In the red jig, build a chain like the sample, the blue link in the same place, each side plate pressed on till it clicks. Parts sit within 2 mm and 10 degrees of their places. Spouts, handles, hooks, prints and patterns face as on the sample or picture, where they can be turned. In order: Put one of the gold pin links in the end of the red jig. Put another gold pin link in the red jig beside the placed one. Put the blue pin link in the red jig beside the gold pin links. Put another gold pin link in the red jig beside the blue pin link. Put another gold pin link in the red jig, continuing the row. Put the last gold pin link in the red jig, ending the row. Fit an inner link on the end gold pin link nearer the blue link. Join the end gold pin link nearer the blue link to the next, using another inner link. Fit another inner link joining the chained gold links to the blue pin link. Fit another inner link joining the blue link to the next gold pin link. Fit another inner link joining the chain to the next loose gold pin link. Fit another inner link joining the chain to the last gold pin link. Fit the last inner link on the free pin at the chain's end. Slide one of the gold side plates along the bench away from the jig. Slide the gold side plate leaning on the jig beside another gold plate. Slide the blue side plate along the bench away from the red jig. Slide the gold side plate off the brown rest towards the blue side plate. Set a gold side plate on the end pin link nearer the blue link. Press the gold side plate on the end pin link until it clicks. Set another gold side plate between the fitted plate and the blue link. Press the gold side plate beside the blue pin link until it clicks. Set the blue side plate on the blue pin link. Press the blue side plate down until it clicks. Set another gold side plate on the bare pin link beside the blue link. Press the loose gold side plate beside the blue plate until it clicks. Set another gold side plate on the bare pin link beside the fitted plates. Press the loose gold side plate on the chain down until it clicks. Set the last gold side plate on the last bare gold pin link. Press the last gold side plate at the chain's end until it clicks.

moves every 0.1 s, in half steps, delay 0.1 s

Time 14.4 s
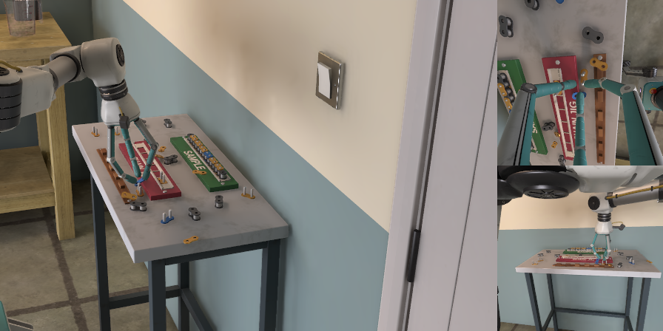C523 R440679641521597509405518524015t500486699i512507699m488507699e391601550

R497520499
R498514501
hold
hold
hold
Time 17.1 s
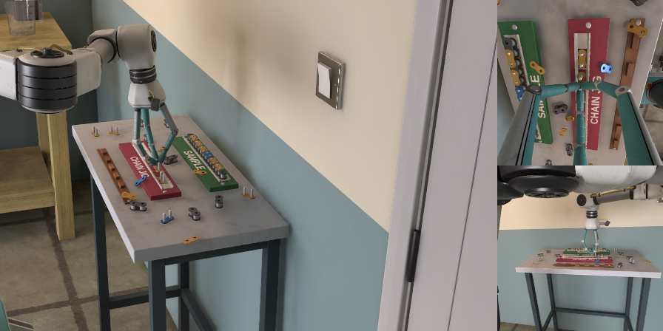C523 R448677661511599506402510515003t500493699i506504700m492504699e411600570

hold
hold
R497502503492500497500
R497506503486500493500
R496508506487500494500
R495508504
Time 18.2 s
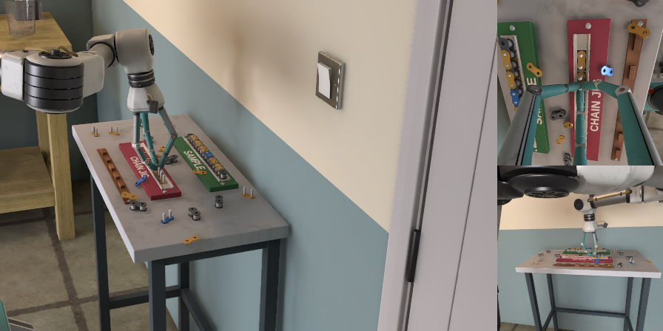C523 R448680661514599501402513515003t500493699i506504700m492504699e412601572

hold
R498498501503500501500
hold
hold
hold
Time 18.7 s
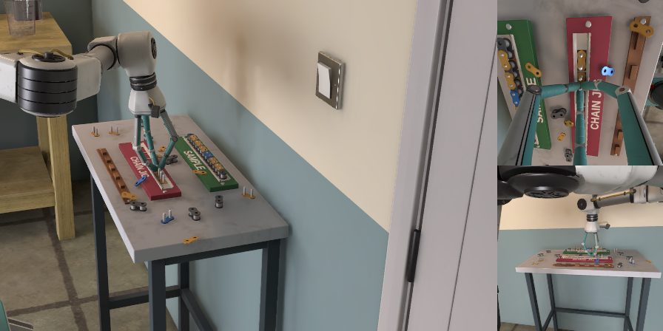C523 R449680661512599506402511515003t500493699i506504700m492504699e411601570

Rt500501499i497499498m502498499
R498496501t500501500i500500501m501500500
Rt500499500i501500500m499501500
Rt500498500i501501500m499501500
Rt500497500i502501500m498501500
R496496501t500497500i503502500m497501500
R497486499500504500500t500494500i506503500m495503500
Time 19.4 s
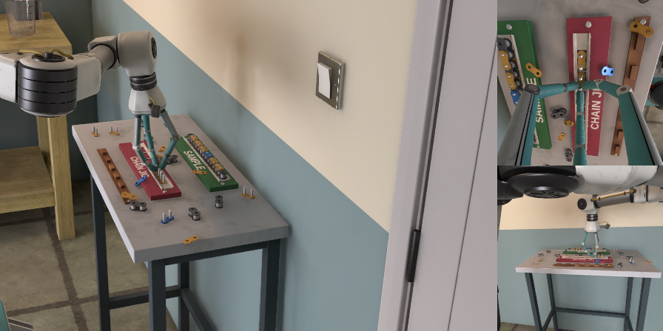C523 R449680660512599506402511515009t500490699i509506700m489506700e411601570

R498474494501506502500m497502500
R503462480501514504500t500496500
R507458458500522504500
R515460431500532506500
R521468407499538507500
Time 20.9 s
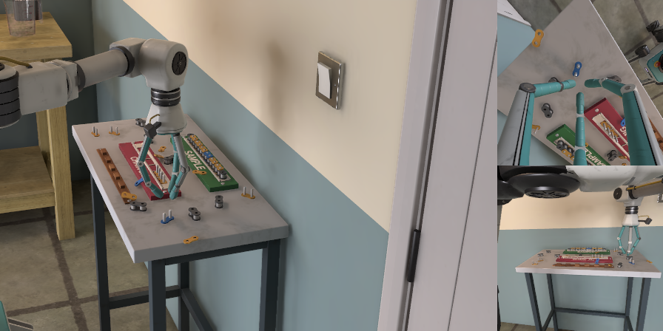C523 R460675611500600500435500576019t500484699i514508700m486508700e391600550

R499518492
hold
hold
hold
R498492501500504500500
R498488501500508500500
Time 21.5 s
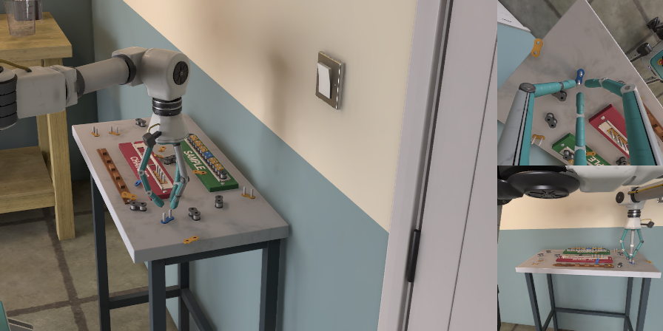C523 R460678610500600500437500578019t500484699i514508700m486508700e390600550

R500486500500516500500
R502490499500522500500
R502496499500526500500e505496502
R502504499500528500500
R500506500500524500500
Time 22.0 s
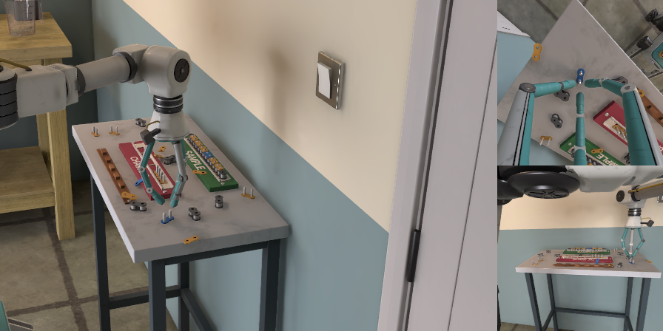C523 R461677609500600500448500585019t500484699i514508700m486508700e391600550

R497506499500518500500
hold
hold
hold
R498498501
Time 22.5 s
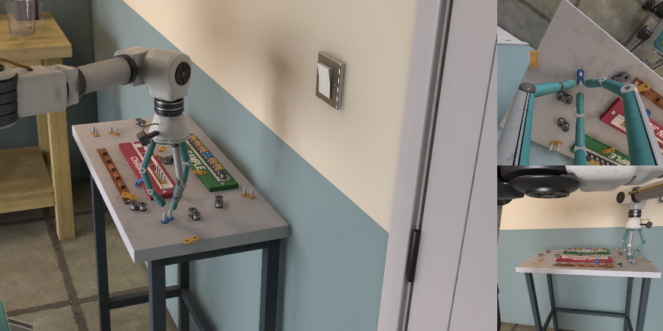C523 R461678609500600500457500590019t500484699i514508700m486508700e391600550

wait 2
R496506501t500501500i497498499m502499499
R496516501t500504499i493496498m506497498
R496524501t500501500i498499499m501499500
R496524501t500503499i496498498m504498499
R498518501t500500501i503501501m498501501
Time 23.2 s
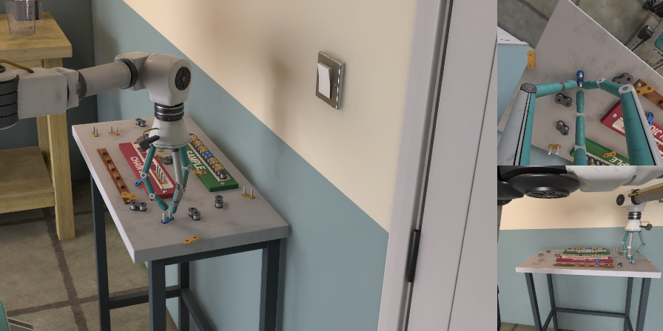C523 R461682609500600500456500590011t500487699i509506698m490506699e391600550

R498512501i502501501
hold
hold
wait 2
Rt500506500i496498500m504498500
hold
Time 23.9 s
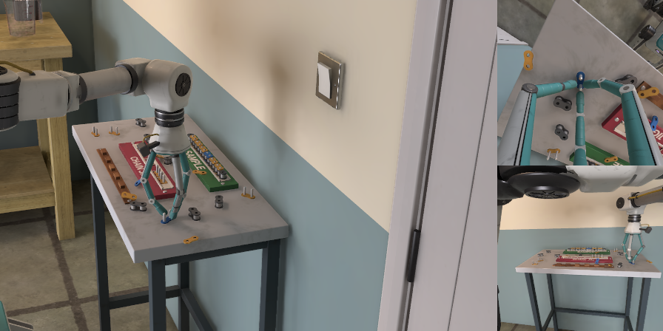C523 R461684609500600500456500590013t500487700i511506699m489507699e391601550

Rt500506500i496498500m504498500
Rt500506500i496498500m504498500
Rt500501500i496498500m504498500
Rt500503498i496497498m504497498
Rt500504497i495497497m505496497
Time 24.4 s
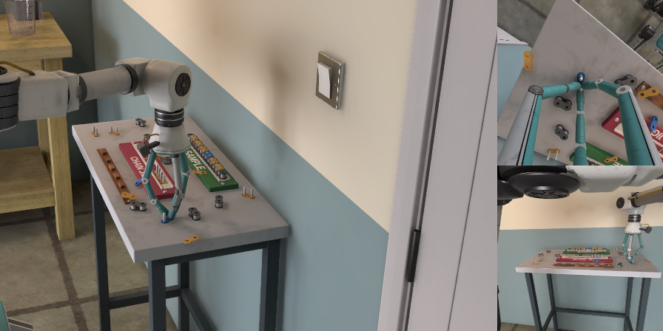C523 R461684609500600500456500590003t500493700i507504700m492505700e391601550

Rt500505498m505497497
R496490501
R496480501
R495464509500494500500
R494452517500484500500
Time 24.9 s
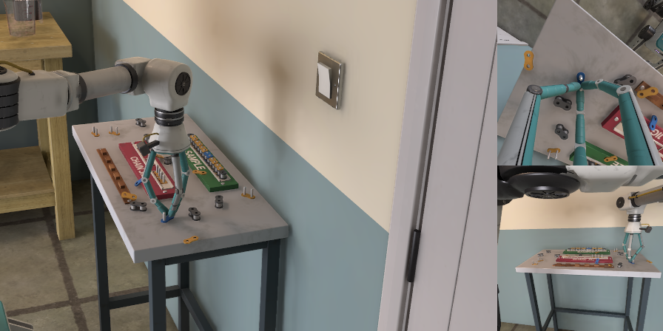C523 R461682609500600500456500590002t500494699i507504699m493504699e391600550

R489444537500474500500
R482444561500466500500
R475452583498460501500e534484525
R471462600498456501500
R469474610500454500500
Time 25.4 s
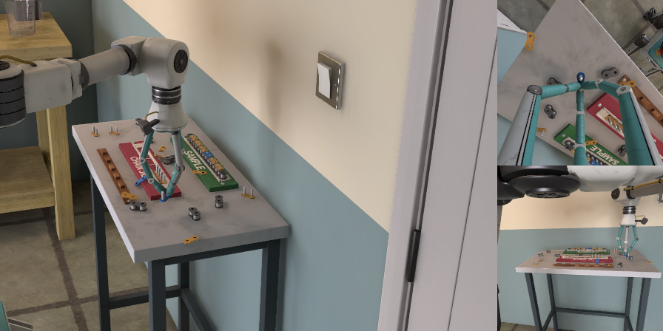C523 R458672619500600500438500579002t500494699i507504699m493504699e396598554

R468484614500454500500
R466490615500452500500
R466494615500452500500
R466498615503452501500
R466502615503454501500
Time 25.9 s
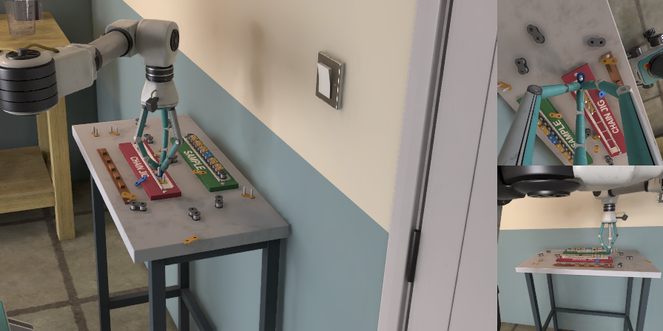C523 R452670643500600499415501553002t500494699i507504699m493504699e407597566

R468506612502454499500e548496565
R468512608502456499500e548498571
R472518596502460499500
R477526576500466500500t500503499i494498498m505498498
R484530552500474500500
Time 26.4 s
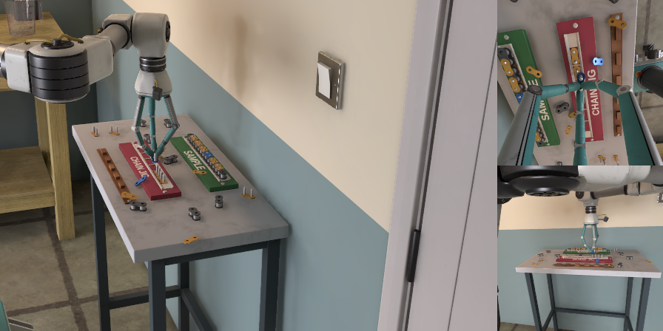C523 R446672665500600500403500524002t500494699i507504699m493504699e417597580

R490532528
R494526511
R496514501502498499500
hold
hold
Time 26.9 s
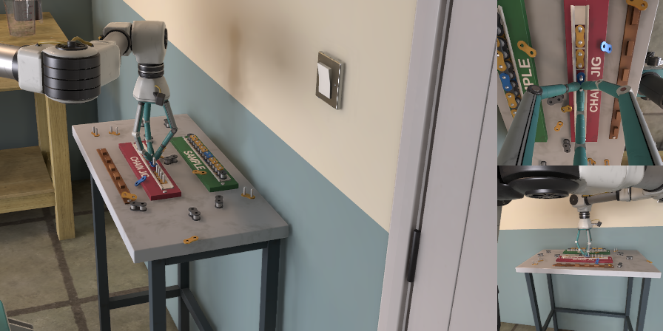C523 R445678670500600500401500515003t500494699i507505699m493505699e419599582

hold
R500502504492498497500
R498508505485496495500
R498510505
R498508505492498497500
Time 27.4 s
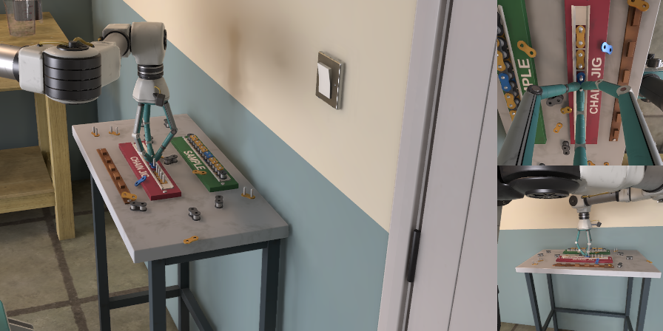C523 R445679670501600495401502514003t500494699i507505699m493505699e420600586

R497506503497500497500
R496502501499500498500
R497502499507500501500
R500502496513500506500
hold
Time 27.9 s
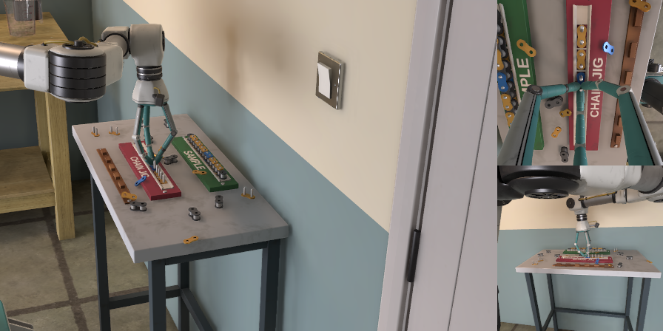C523 R445681670502600495401503513003t500494699i507505699m493505699e420600585

R499500496508500503500
hold
hold
hold
R498496501t500502500i496498499m504499499
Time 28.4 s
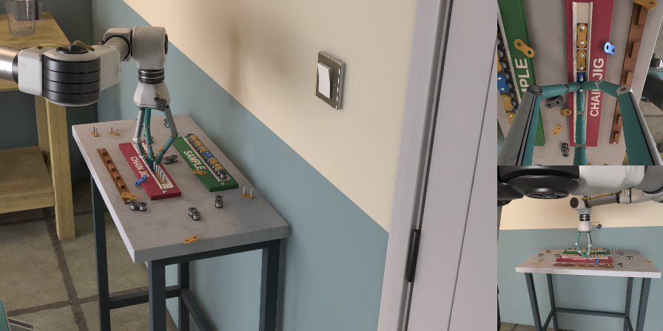C523 R445681670500600500401500513003t500494700i507505699m492505699e419601583

Rt500501500i499499500m501500500
Rt500499500i501500500m499500500
Ri501501500m499500500
Rt500498500i502501500m498501500
R496496501t500497500i502501500m498501500
R496486501499502498500t500493500i505503500m495503500
R498476501499506498500t500493500m496502500
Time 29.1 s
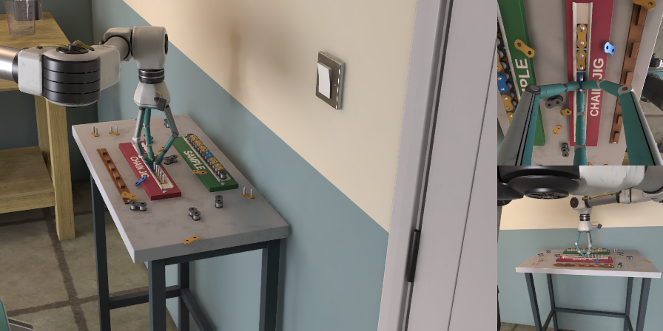C523 R445680670500600500401500513011t500489700i510506699m489507699e419601583

R507466495501514497500
R517460489502522495500t500498500
R535460480503532492500e487484477
R549464472505540491500e485486474
R561472465505546491500e485492474
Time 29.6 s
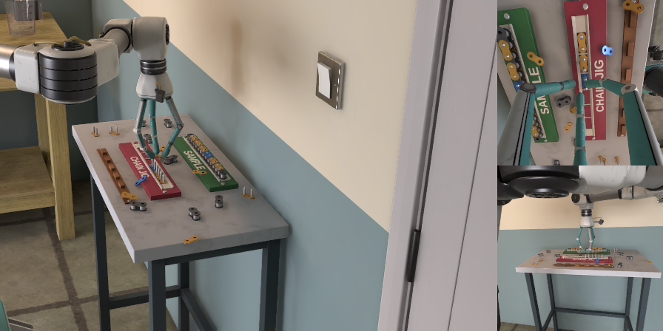C523 R451673667504600501405503530019t500484700i513508700m486508699e417598580

R566480461507548491500e485500474
R570484459507548491500e482500473
R570488459509548490500
R569492457509548490500
R569496457509548490500
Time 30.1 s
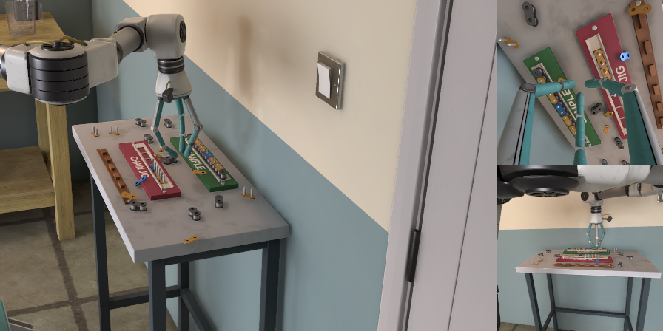C523 R466670659511599504421506561019t500484700i513508700m486508699e414597575

R572498458510548492500
R572498458511546491500
R570498459511546491500
R572498458511546491500
R572502458514548492500
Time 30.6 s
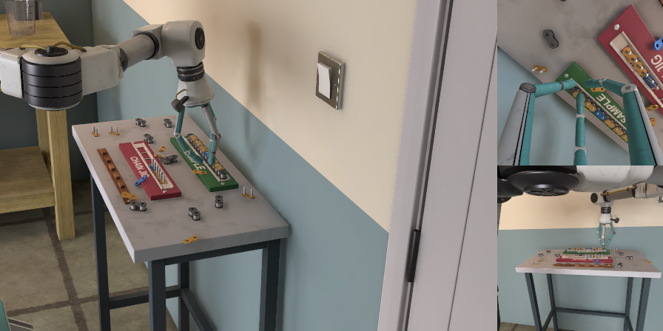C523 R482670650518598507447504584019t500484700i513508700m486508699e412599572

R572504458514548492500
R567508458514546492500
R564512461514544492500e499506496
R554518468513538495500
R543522474511532496500
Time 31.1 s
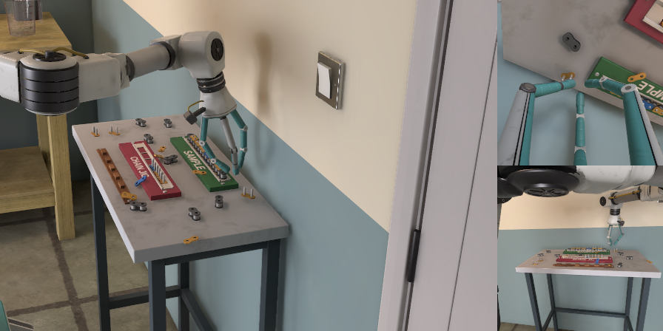C523 R497673642525596510477496597019t500484700i513508700m486508699e411601571

R526522485509522496500
R510522494505514496500
R501516497
hold
R498500501500502500500
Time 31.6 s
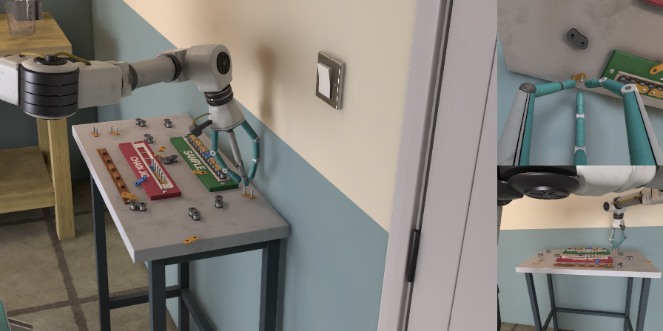C523 R501678640528595511487493599019t500484700i513508700m486508699e411602571

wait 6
R496496501
hold
hold
R496506500501500497500t500502499i498498499m502499499
R494518500t500505498i495496498m505497498
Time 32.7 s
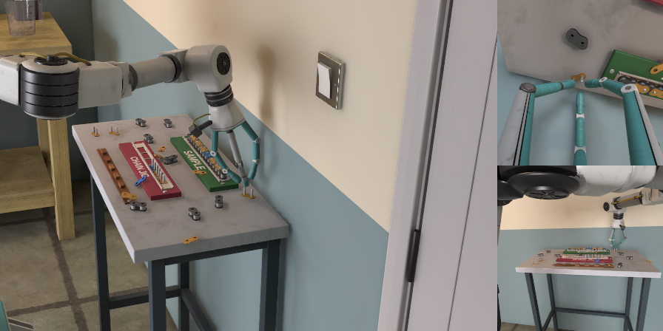C523 R501677640528595511488492599019t500484700i513508699m486508699e411602571

R494526500t500501500i499499500m501499500
R496528501t500502499i497498499m503498499
R496522501500498500500t500502500i497499500
R496514501t500499500i499500500m500500501
Rt500501500i498499499m502499500
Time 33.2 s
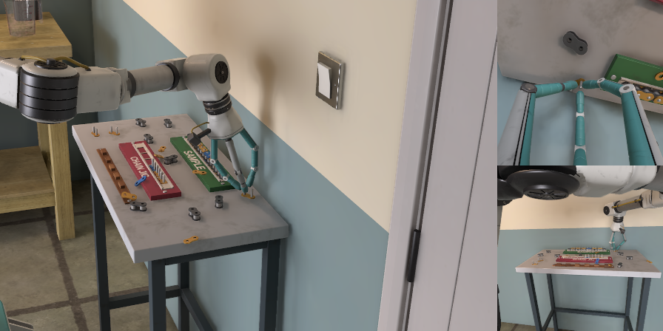C523 R501683640529595511487492599008t500489698i508505698m491505698e411604570

Rt500498501i503502501m498501501
Rm498501501
hold
hold
Rt500504500i497498500m504498500
hold
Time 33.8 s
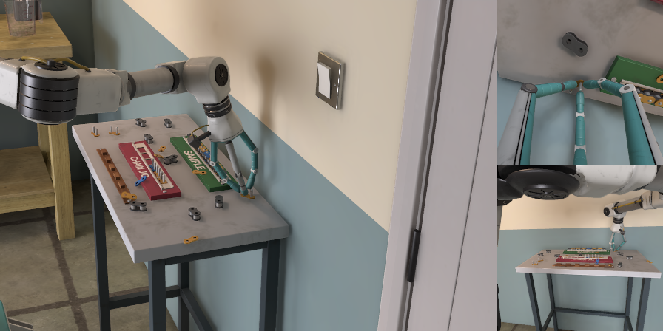C523 R500683640529595512487492599014t500487699i511507699m488507700e411604570

Rt500504500i496498500m505497500
Rt500504500i497498500m504497500
Rt500504500i496498500m504497500
Rt500501500i498499500m503499499
R498498501t500503499i495497498m506497497
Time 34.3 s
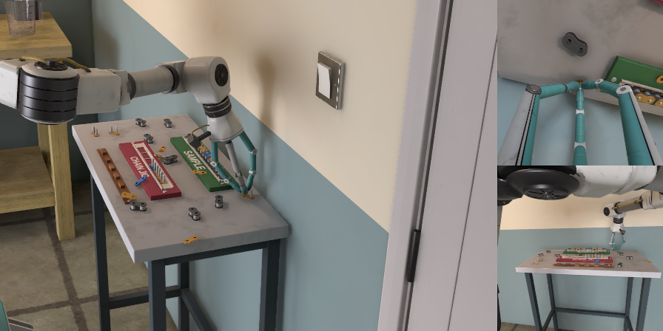C523 R500683640529595512487492599004t500492700i507505700m493504700e411604570

Rt500503498
R498492501
R496480501500502500500
R491464506500506500500m504497498
R481448512501510502500
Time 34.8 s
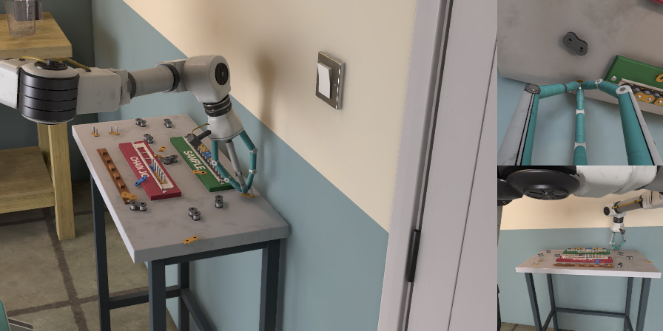C523 R500681640529595511488492599003t500492699i507504699m494503699e411604570

R461442526500516504500
R437444542500520506500e503480503
R415454558501526508500e504482505
R402464567501528508500e505484507
R394474573499530509500
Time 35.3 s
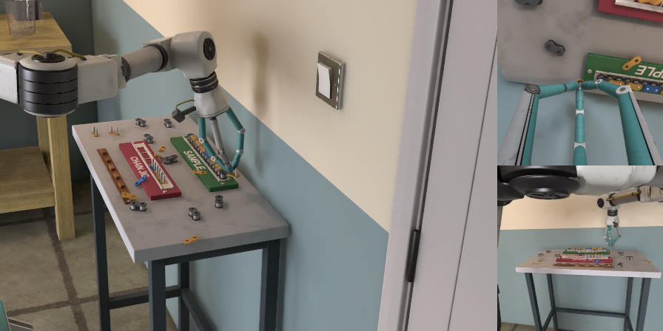C523 R488671648526596508503491600003t500492699i507504699m494503699e411600570

R391484576499530509500
R387490578499530509500
R387496578499530507500
R386498576499530507500
R388502575499532507500e528498547
